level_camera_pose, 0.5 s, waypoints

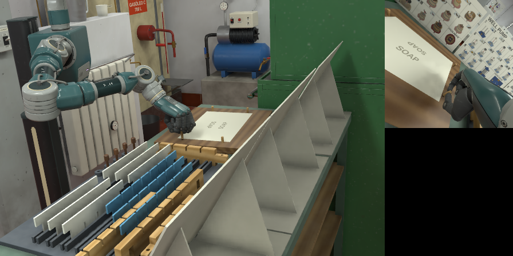R -71 510 1371, 6 100 -4, 93 -8 -37, 0, tips 18 36 106, 19 55 108, 6 45 65, -10 42 58, -22 41 53. Base. Camera 551, -2 34 94, 100 7 0
R482628593506600496593492463000t500500500i500500500m500500500r500500500l500500500 B500500500

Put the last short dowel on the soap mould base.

R482630593507600496593492464001t501503499i501497498m500499500
